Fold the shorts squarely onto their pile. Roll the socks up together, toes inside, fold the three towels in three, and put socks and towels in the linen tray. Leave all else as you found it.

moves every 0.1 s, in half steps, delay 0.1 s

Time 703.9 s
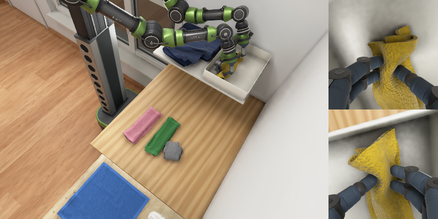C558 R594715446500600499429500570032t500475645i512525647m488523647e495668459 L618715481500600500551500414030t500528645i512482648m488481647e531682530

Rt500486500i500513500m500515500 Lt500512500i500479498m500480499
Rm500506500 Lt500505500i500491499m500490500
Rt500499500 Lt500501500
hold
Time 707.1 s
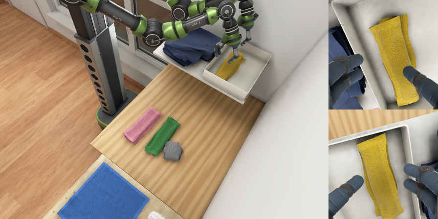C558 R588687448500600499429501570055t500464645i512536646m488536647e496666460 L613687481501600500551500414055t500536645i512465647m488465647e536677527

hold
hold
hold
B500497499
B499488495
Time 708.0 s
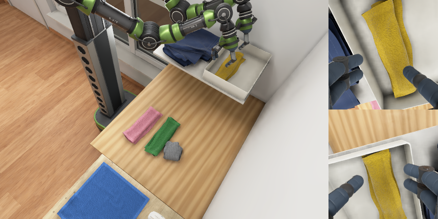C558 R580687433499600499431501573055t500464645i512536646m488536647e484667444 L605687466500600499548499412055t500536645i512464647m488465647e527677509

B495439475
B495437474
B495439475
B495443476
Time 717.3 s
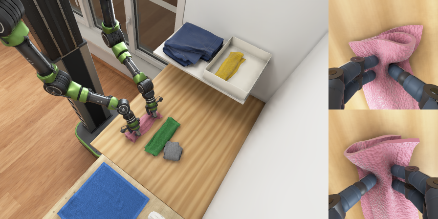C558 R470802392499600499429500570018t500483646i512518647m488518648e382706411 L496802425500600499554500416013t500514646i512486647m488484647e437707499

Ri500493499m500493499 Lt500499499i500506500m500506500
R496502500t500502499i500493499m500492499 Lt500499499i500506500m500506500
Ri500493499m500497499 Li500507499m500507499
Ri500493499 Li500508499m500508499
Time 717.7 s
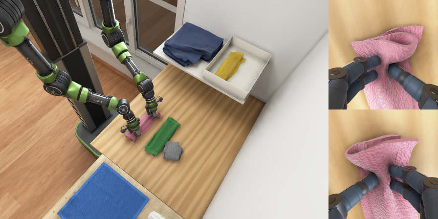C558 R470802392500600499429500570015t500483646i512515648m488515648e382706411 L496802425500600500554500416011t500516647i512489648m488486648e437707499

Rt500502499i500492499 Li500508499m500508499
Ri500492499 Li500505499m500508499
Rt500505498i500495498m500496499 Lm500504498
Rt500509497i500493497m500494498 Lt500491497i500507497m500507497
Rt500512496i500491496m500491497 Lt500488496i500510496m500509496
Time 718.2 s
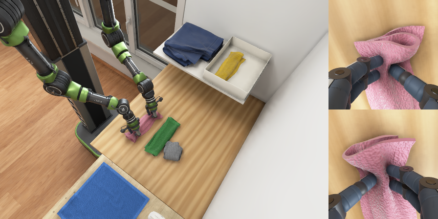C558 R470802392499600499429500570013t500483646i512513648m488514647e382706411 L496802425500600500554500416010t500517647i512492648m488489648e437707499

Rt500512496i500491496m500491497 Lt500486494i500511495m500511495
Rt500511496i500491496
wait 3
R497496499 L498494501
R497488499 L498486501
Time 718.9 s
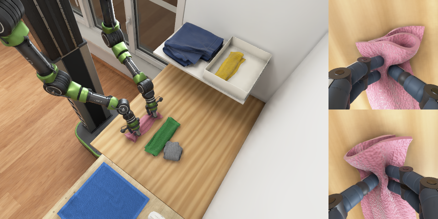C558 R470802392500600499429500570009t500485645i512511647m488512646e382706411 L496802425500600500554500416007t500515646i512493647m488490647e437707499

R497476499 L498476501
R497466499 L498466501
R498460501 L498460501
R498458501 L498458501
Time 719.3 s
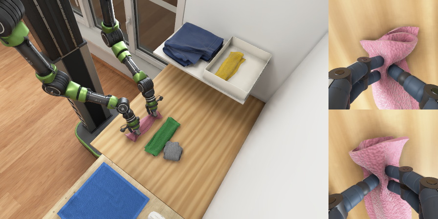C558 R470797391499600499429500570008t500486645i512511646m488512646e379707411 L496797425500600500554500416007t500515646i512493647m488490647e436707501

R501456502 L500456500
R502458499 L503456501
R503458498 L504458500
R505458497 L504458500
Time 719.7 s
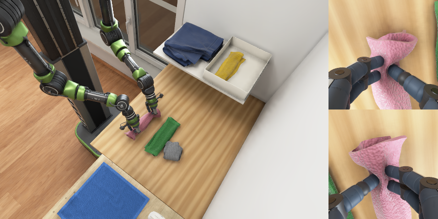C558 R471789391499600499429500570008t500486645i512511646m488512646e377707411 L497789425500600500554500416007t500515646i512493647m488490647e434707503

R505458497 L505458497
R506458499 L504458500
R506458499 L506458499
R506458499 L506458499
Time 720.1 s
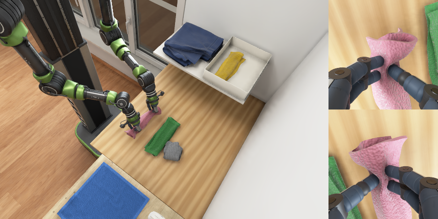C558 R472783391499600499429500570008t500486645i512511646m488512646e376707412 L498783425500600500554500416007t500515646i512493647m488490647e434707504

R503464498 L503464498
R502472499 L502472499
hold
R500492500 L500492500
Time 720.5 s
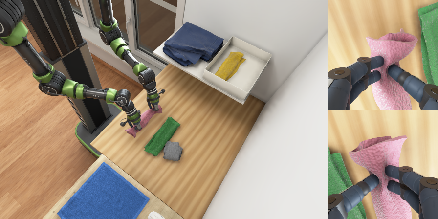C558 R473779391499600499429500570008t500486645i512511646m488512646e376707412 L499778425500600500554500416007t500515646i512493647m488490647e433707504

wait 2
L498498501
hold
R500496500 L500496500
R507486496 L507488496500502500500
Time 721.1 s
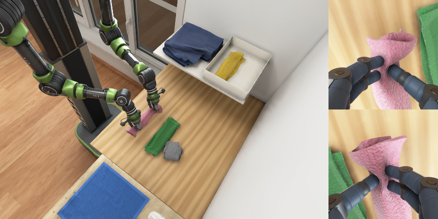C558 R473778391499600499429500570008t500486645i512511646m488512646e376707411 L499778424500600500554500416007t500515646i512493647m488490647e433707504

R517474493 L516474491
R529456486500502500500 L530456485
R538444483500504500500 L542442481500504500500
R544434480500504500500 L549434477
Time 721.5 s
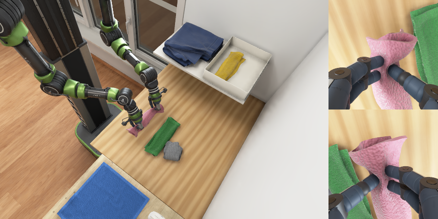C558 R477772389499600499429500571008t500486645i512511646m488512646e380706411 L503772422500600500553500415007t500515646i512493647m488490647e436707501

R548430479500504500500 L552430475500504500500
R548428479500504500500 L551428476502504499500
R548428479500504500500 L551428476502504499500
R548428479500504500500 L551426476500504500500
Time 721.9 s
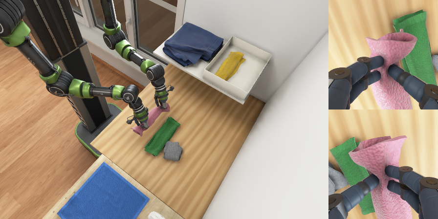C558 R486761385499600499431500572008t500486645i512511646m488512646e388705410 L512760418500600500551500414007t500515646i512493647m488490647e442707494

R548428479500504500500 L551428476500504500500
R547428478499504498500 L551428476500504500500
R547428478499504498500 L551428476500504500500
R548428479500504500500 L552428475500504500500
